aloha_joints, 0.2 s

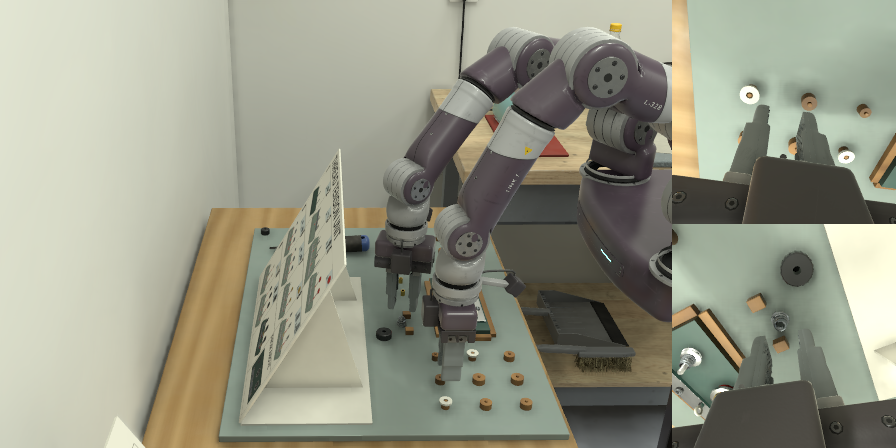R joints -29 43 23 71 0 43 -46, 479 44 53, 0 -1 -100, 97 -25 0, 26. L joints 8 22 33 97 1 27 -9, 426 242 63, 1 -1 -100, 0 -100 1, 27. Torso joints 699. Base. Camera 603 1220 781, -1 -90 -44, -100 0 0
[0.147, 0.390, 0.571, 1.701, 0.013, 0.471, -0.155, 0.29, -0.509, 0.751, 0.403, 1.232, -0.007, 0.758, -0.802, 0.28, 0.699, 0.000, 0.000, 0.000]

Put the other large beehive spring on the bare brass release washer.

[0.214, 0.428, 0.558, 1.658, -0.006, 0.486, -0.205, 0.29, -0.524, 0.766, 0.396, 1.215, 0.001, 0.762, -0.793, 0.28, 0.699, 0.000, 0.000, 0.000]
